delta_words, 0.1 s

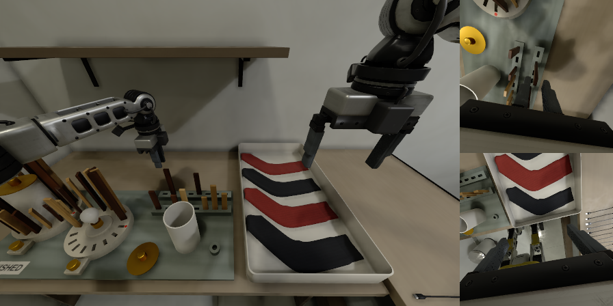R 203 173 221, 0 100 0, 100 0 -2, 110. L -247 339 424, 0 100 0, 0 0 100, 22. Base. Camera 548, 0 58 82, 100 0 0

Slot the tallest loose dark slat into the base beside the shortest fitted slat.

R right 0 L right 6 down 10 away 1 tipaway 0 B500500500
